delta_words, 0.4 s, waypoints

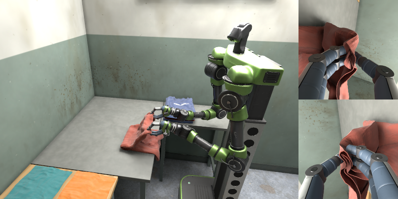R 34 757 1216, -92 36 12, 36 93 -5, 0, tips 0 -8 145, 12 5 147, -12 5 147. L 15 755 1008, -93 36 11, -35 -93 4, 1, tips 0 12 145, 12 -6 147, -12 -5 147. Base. Camera 1760, 1 46 89, 100 -2 0

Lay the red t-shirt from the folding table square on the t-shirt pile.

R right 81 down 99 near 11 tipaway 1 tipleft 8t500531480i500476486m500473484 L right 80 down 100 near 9 tipaway 1 tipleft 7 close 1t500468481i500526485m500525485
